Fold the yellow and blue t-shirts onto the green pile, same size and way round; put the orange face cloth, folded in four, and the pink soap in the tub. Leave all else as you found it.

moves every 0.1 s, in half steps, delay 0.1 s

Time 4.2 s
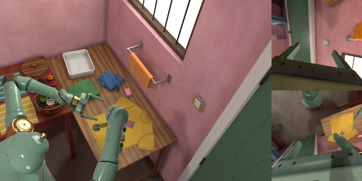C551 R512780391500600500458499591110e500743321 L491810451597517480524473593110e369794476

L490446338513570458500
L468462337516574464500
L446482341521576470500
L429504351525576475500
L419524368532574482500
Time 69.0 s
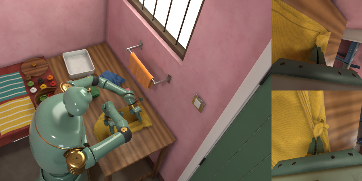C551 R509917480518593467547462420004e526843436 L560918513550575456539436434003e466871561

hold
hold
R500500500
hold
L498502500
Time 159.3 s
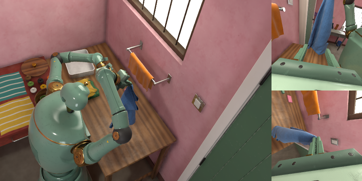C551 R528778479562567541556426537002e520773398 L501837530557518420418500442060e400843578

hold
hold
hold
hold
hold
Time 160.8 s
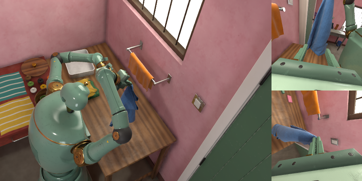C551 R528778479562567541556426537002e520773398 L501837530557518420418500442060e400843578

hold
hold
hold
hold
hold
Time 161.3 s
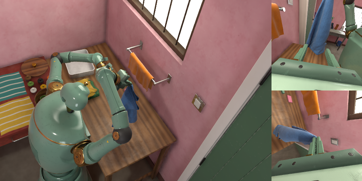C551 R528778479562567541556426537002e520773398 L501837530557518420418500442060e400843578

hold
hold
hold
hold
hold
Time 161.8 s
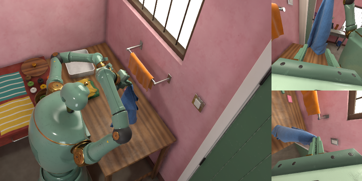C551 R528778479562567541556426537002e520773398 L501837530557518420418500442060e400843578

hold
hold
hold
hold
hold
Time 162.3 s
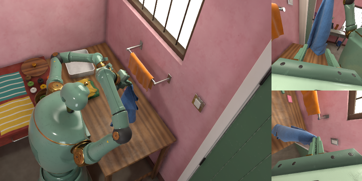C551 R528778479562567541556426537002e520773398 L501837530557518420418500442060e400843578

hold
hold
hold
hold
hold
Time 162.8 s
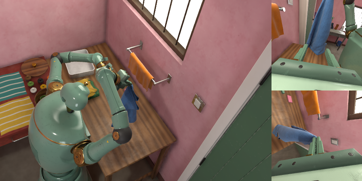C551 R528778479562567541556426537002e520773398 L501837530557518420418500442060e400843578

hold
hold
hold
hold
hold
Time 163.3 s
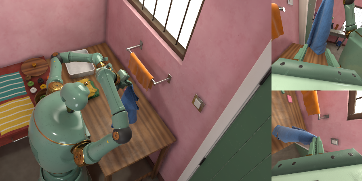C551 R528778479562567541556426537002e520773398 L501837530557518420418500442060e400843578

hold
hold
hold
hold
hold
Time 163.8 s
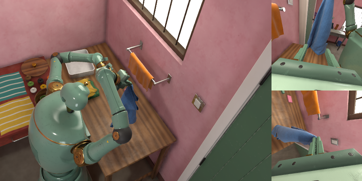C551 R528778479562567541556426537002e520773398 L501837530557518420418500442060e400843578

hold
hold
hold
hold
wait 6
R500500498503504506500
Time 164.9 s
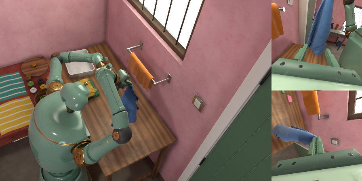C551 R528778479562567541556426537002e520773398 L501837530557518420418500442060e400843578

R500502498505510511500
R500504498510516517500
R500504500512520521500
R500504498513520525500
R500504498513520525500
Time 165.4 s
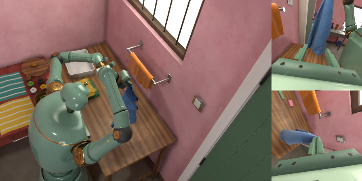C551 R528780479556573538571433522002e521774400 L501837530557518420418500442060e400843578

R500504498513522525500
R500504498513522525500
R500504500513522525500
R500504500513522525500
R500504498512524521500
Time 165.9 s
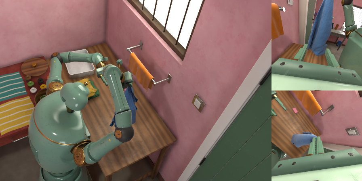C551 R528781479546580537587450499002e523776402 L501837530557518420418500442060e400843578

R498502498510526519500
R498502498510526519500
R498502500510528519500
R500502498512528519500
R500502498512528517500
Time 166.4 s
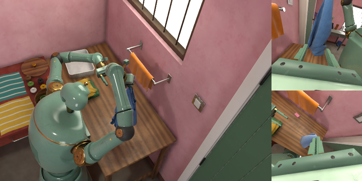C551 R528782479541585534591468473002e523776403 L501837530557518420418500442060e400843578

R500502498512528517500
R500502500510528519500
R498502500510526519500
R498502500510528519500
R500500498512528517500
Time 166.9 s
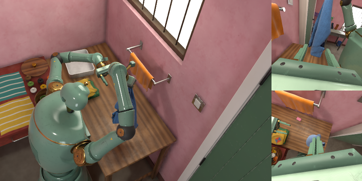C551 R528783479535588533584487448002e525777405 L501837530557518420418500442060e400843578

R500500498512528515500
R498502498512530515500
R498502500510530515500
R498502500510530513500
R500502498510530513500e509508509
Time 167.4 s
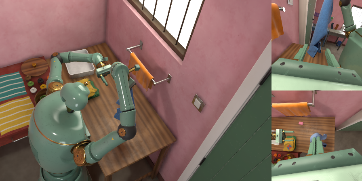C551 R528783479532589533568503426002e526779406 L501837530557518420418500442060e400843578

R500500498511530513500
R500500498512530515500
R498502500510530513500
R498502500510530513500
R498502500511530513500
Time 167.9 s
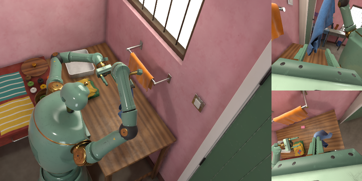C551 R528784479530590533544518412002e528780408 L501837530557518420418500442060e400843578

R500500498511532513500
R500500498510532513500
R498500498510530513500
R498502500511530513500e500500498
R500500498511532511500
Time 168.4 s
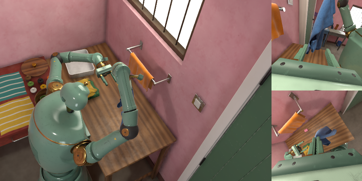C551 R528785479528590533514530406002e529782408 L501837530557518420418500442060e400843578

R500500498509532511500
R498500498509532511500
R498502500509530511500
R498500500511530511500e502500498
R498500498511532513500
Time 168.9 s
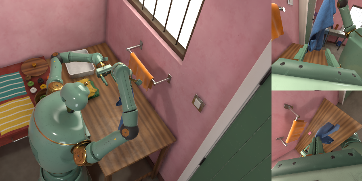C551 R528785479529590533484539409002e529782408 L501837530557518420418500442060e400843578

R498500498509530511500
R500500498507524509500
R500500500507518507500
R500500500504510504500
hold
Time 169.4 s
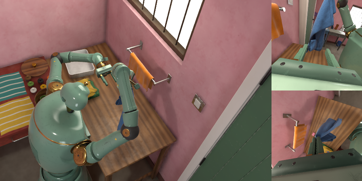C551 R528785479528590534463543417002e530782408 L501837530557518420418500442060e400843578

hold
R498498498
hold
hold
hold
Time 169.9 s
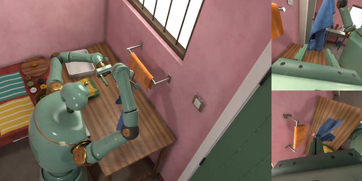C551 R528785479528590533463542417002e530782408 L501837530557518420418500442060e400843578

hold
hold
hold
hold
hold
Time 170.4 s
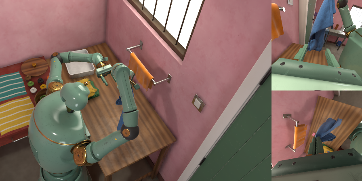C551 R528785479528590533463542417002e530782408 L501837530557518420418500442060e400843578

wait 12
R502500498502506502500 L499496494500498500500
R506500497504512504500 L501494490500496498500
R509500495507518505500 L502490484498494498500
R513500494509522507500 L502488480498494498500
R513500494509524509500e501500488 L502486480498492498500
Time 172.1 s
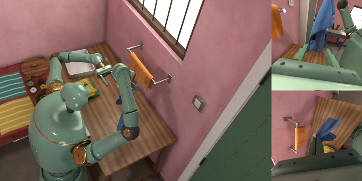C551 R530786479529590534454544423002e531784408 L501836528560516421420500440060e399842578

R513500494509524509500e498496486 L502486480498492498500
R513498494509524507500e503500490 L502486478498492498500
R513500494509524507500e508506495 L504488477500492498500
R515500494509524507500e508508495 L504488477500492498500
R516500496509524507500e506508495 L504488479498492498500
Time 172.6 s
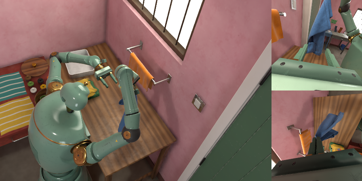C551 R534786478530589534435545439002e532784405 L502833522565515426425500434060e398841577

R514500496511524509500e506504495 L504486479498492498500
R513500494511524509500e505504491 L504486477498492498500
R513500494509524509500e503502490 L505486475498492498500
R513500494509524507500 L508488477498492498500
R513500494509524507500 L508486477500490498500
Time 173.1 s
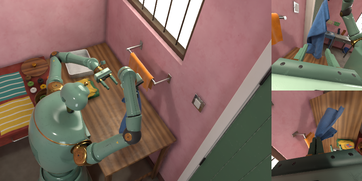C551 R538786477531588535420544458002e533785404 L504830516571512430430500429060e400840578

R515500494509524509500 L509488475500490498500
R515500494511522509500 L511486475498490498500
R514500496511522509500 L511486475498490498500
R514500496509524509500 L511486475500490498500
R513500494509524509500e501500490 L511488475500490498500
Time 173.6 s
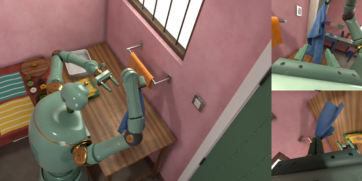C551 R542787476531588537411540480002e535787403 L507826510577510437437500423060e404834578

R513500494511524509500e501500488 L511488475498490498500
R513500494511524509500 L511486475498490498500
R515500494509524509500 L511486475498490498500
R513500494509522507500 L512486479498490498500
R512500497509518505500 L508486481498492498500e530502501
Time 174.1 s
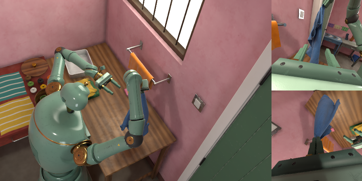C551 R546787474532587537406533504002e536788401 L510823503582508443443500418060e411830579

R508500497507514505500 L504488485498494498500
hold
R500498498 L500498498
hold
hold
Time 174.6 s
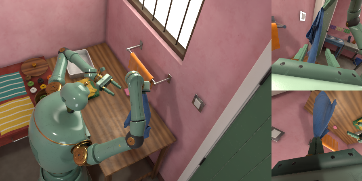C551 R548787474533587538405530513002e536789401 L511822501584507446446500416060e414830579

hold
hold
L500500500
L502500498
hold
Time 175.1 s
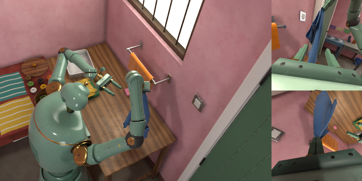C551 R548787474533587538405530513002e536789401 L512822501584507446446500416060e414830579

hold
hold
hold
hold
hold
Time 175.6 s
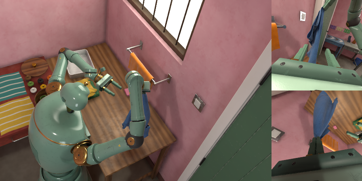C551 R548787474533587538405530513002e536789401 L512822500584507446446500416060e415830579

hold
hold
hold
hold
hold
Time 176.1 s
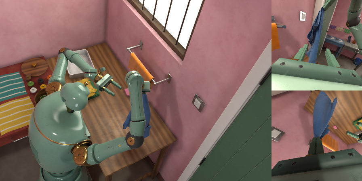C551 R548787474533587538405530513002e536789401 L512822500584507446446500416060e415830579

hold
hold
hold
hold
hold
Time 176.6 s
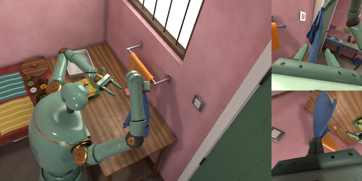C551 R548787474533587538405530513002e536789401 L512822500584507446446500416060e415830579

hold
hold
hold
hold
hold
L510500499504504504484
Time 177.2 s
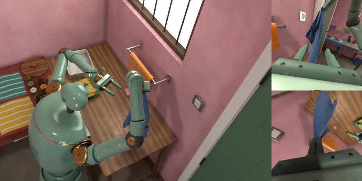C551 R548787474533587538405530513002e536789401 L512822500584507446446500416060e415830579

L522498502509508507500
R500500498 L535494504511512511500
L543492505514514515500e537454490
L547490505516516516500
L547492503516518518500
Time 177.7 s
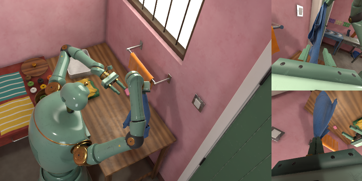C551 R548787474533587538406530513002e536789400 L522820502576521439437502422044e423821577

L549490503516518516500
L549490505516518516500
L547492503516518516500
L542496499514518517500
L535500492509512511500
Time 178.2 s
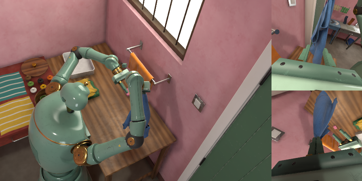C551 R548787474533587538406530513002e536789400 L534818503560541431424500435044e441818572

L531502487506506503500
L526508481
L524512477500500500500
L521516473
L519516474
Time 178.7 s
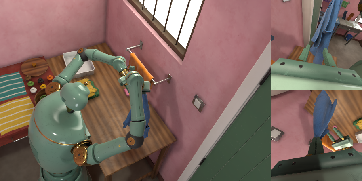C551 R548787474533587538405530513002e536789400 L542821498557544430422500437044e450817567

L519514474
L519514474
L516512478
L510510483
L505504491
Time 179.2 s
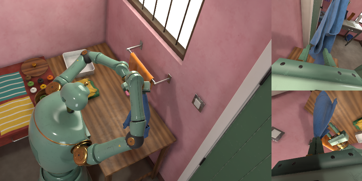C551 R548787474533587538405530513002e536789400 L547825492557544430423500437044e455818565

hold
hold
L498498498500500500460
L500498498500500500460
L500500498500500500468
hold
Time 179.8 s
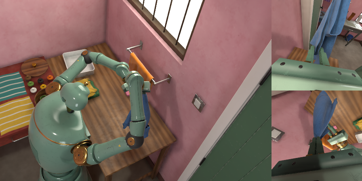C551 R548787474533587538405530513002e536789400 L547825491557544430423500437003e456818564

hold
L498498500
hold
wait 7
R498498498498494498500 L496496502
R498500498495486494500 L494492505502500502500
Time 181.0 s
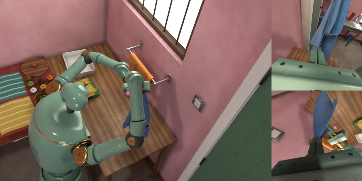C551 R548787474532587538405531511002e536789400 L547825492557544430423500437003e455818564

R498502498491478491500 L491488507
R496502498489472489500 L489488509504500502500
R496502500489468489500 L489486513504500502500
R496504500489468489500 L489486513504500504500
R498504498487468489500 L489486513504500504500
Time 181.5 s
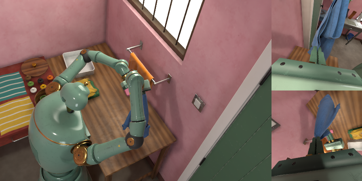C551 R547788474531587538409539484002e536788399 L544822494556547432423500437003e453815565

R496502498487468489500 L489486511504500504500
R496502498489468487500 L487484511
R496502498489468487500 L489486511502500502500
R498502498489468489500 L489486511504500504500
R496502498487468489500 L489486511504500504500
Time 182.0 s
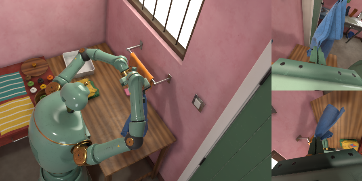C551 R547789474529588537423544454002e535787399 L542818498555551433423500437003e451813565

R496504498487468487500 L489484511504500504500
R496504498489466487500 L489484511
R498504498491466489500 L489484511504500504500
R498504498491466491500 L489484509504500504500
R498504498491466489500 L489482507504500504500e487476495
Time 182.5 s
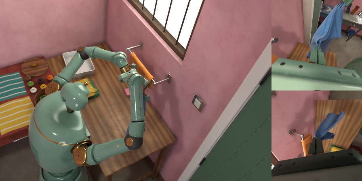C551 R546791473527589536446545429002e535787398 L539814501553555435422500437003e449809565

R498502498493466489500 L489482509504500504500e489478495
R496502498493468489500 L489482509504500504500
R498504498493468491500 L489482507504500504500
R498504500491466491500 L489482507504500504500
R498504498491466489500 L489482509504500504500
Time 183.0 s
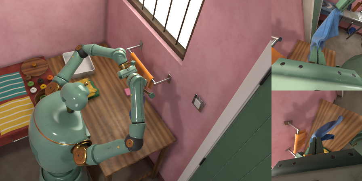C551 R546792473524590538475543413002e536788396 L536810503551559437422500437003e447805563

R496504498491466489500 L489484509504500504500
R496504498493466489500 L489482507504498504500
R498504498493466489500 L489482507504498504500
R498504498491466489500 L489482507504500504500
R498504498491466491500 L489482507504500504500
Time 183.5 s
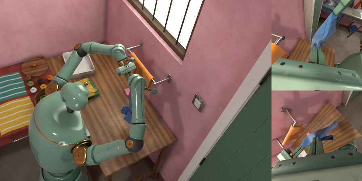C551 R546794473521590538507537407002e536788395 L533805505550563440423500436003e446801562

R498504498493466491500 L491482507504500504500
R498504498495466489500 L492482505504500504500
R498502498495466489500 L492482503504500504500
R496502498497466490500 L492484503504500504500
R496502500497466490500 L492482501504500504500
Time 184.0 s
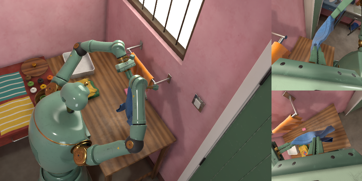C551 R545795473518590539539530413002e536789394 L531801507547566442423500437003e445797560

R496504500497466488500 L492482501504500504500
R496504498497466488500 L492482501504500504500
R496502498497466490500 L492482503504500502500
R498502498495466491500 L494482501504500502500
R498502498495466491500 L494482501504500504500
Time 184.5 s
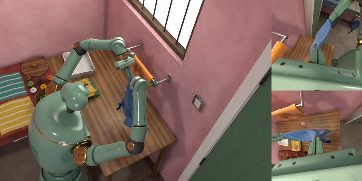C551 R545796473514590541567522429002e537790393 L530797507546570445423500437003e446793557

R498502498497466488500 L492482501504500504500
R496504498497466488500 L492482501504500504500
R496504498497464490500 L492482501504500504500
R496502500497464490500 L492482503504500504500
R496502500497466488500 L494482501504500504500
